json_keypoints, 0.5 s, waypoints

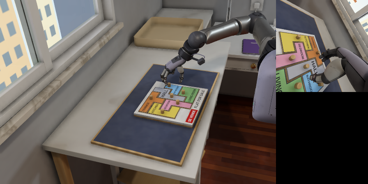R 453 -169 108, 3 -2 -100, 89 46 2, 49, tips 12 9 105, 20 70 105, 6 70 105, -8 33 55. Base. Camera 152 914 786, 33 -77 -54, -93 -35 -7
{"arm": {"points": [449.2, -166.9, 228.1, 422.1, -185.0, 107.6, 483.1, -153.3, 108.8], "thumb": [12.2, 8.6, 104.6], "index": [20.5, 69.8, 105.2], "middle": [5.6, 70.1, 105.3], "ring": [-7.9, 33.1, 54.9]}, "base": [0.0, 0.0, 0.000]}

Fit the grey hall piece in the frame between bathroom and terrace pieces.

{"arm": {"points": [409.1, -246.1, 276.2, 377.5, -261.7, 156.2, 439.8, -229.3, 156.2], "thumb": [12.3, 7.4, 104.5], "index": [20.4, 70.2, 105.1], "middle": [5.0, 70.3, 105.7], "ring": [-7.9, 33.1, 55.2]}, "base": [-0.4, -0.1, 0.000]}
